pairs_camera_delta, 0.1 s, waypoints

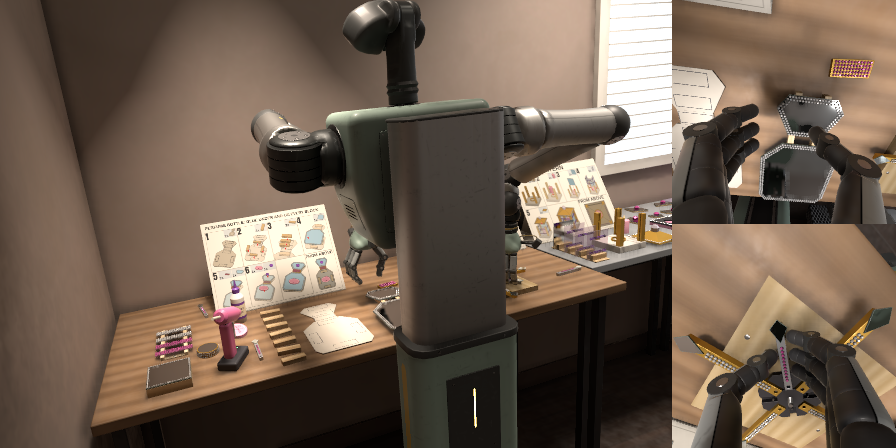R 525 163 1457, 10 96 24, -50 26 -82, 12, tips 0 -16 145, 23 12 147, 0 13 146, -23 15 147. L 96 153 1451, 10 96 25, 93 -18 33, 57, tips 0 38 145, 23 -37 147, 0 -36 147, -23 -37 147. Base. Camera 605, -10 -96 -25

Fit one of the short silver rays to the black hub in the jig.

R: position x=+0 y=+1 z=+0 rotation rx=+0.0 ry=-0.3 rz=+0.4 grip=+8 thumb thumb_x=+0 thumb_y=-5 thumb_z=+0 index index_x=+0 index_y=+7 index_z=-1 middle middle_x=+0 middle_y=+3 middle_z=+0 ring ring_x=+0 ring_y=+3 ring_z=+0 | L: position x=+0 y=+0 z=-1 rotation rx=-0.1 ry=-0.1 rz=+0.3 grip=+1 thumb thumb_x=+0 thumb_y=+0 thumb_z=+0 index index_x=+0 index_y=+0 index_z=+0 middle middle_x=+0 middle_y=+0 middle_z=+0 ring ring_x=+0 ring_y=+0 ring_z=+0 | base forward=+0 left=+1 turn_left=+0.0
